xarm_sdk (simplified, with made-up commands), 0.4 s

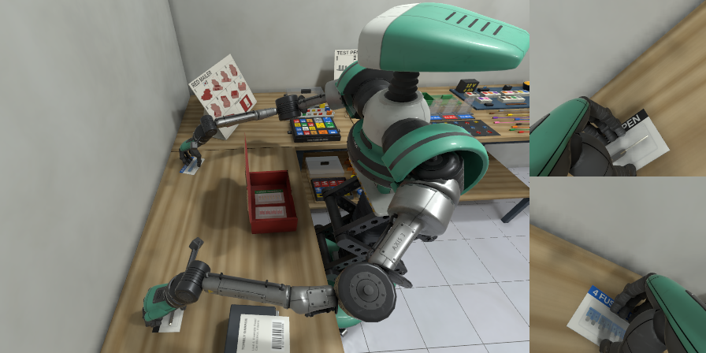R 710 -247 15, 1 1 -100, 96 -29 1, 35, tips 15 17 124, 21 67 125, 4 67 125, -13 65 122, -28 64 109. L 674 339 16, 1 0 -100, -100 5 -1, 37, tips 15 -15 125, 21 -67 126, 4 -69 125, -12 -67 122, -28 -62 109. Base. Camera 430 583 713, -3 -72 -69, -100 5 -1
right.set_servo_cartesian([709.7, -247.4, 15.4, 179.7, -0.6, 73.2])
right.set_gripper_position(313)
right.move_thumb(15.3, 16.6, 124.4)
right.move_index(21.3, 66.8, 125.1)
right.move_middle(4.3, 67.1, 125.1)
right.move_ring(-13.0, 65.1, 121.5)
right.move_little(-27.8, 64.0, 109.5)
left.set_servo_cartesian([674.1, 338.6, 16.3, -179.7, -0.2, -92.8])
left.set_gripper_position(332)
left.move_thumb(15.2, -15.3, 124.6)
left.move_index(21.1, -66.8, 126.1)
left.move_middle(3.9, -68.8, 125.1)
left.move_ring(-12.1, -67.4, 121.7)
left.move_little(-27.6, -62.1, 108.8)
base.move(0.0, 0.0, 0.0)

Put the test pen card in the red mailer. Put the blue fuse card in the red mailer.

right.set_servo_cartesian([709.9, -247.2, 28.6, 180.0, -0.5, 73.1])
right.set_gripper_position(178)
right.move_thumb(15.2, 30.3, 122.5)
right.move_index(21.1, 59.1, 123.5)
right.move_middle(4.0, 63.4, 124.4)
right.move_ring(-12.9, 62.8, 120.9)
right.move_little(-27.8, 62.5, 109.5)
left.set_servo_cartesian([673.5, 338.7, 28.9, -180.3, -0.2, -93.1])
left.set_gripper_position(185)
left.move_thumb(16.2, -29.3, 122.6)
left.move_index(21.0, -59.3, 123.6)
left.move_middle(3.9, -66.5, 124.3)
left.move_ring(-12.1, -65.4, 120.8)
left.move_little(-27.6, -63.5, 108.8)
base.move(0.2, 0.0, 0.0)
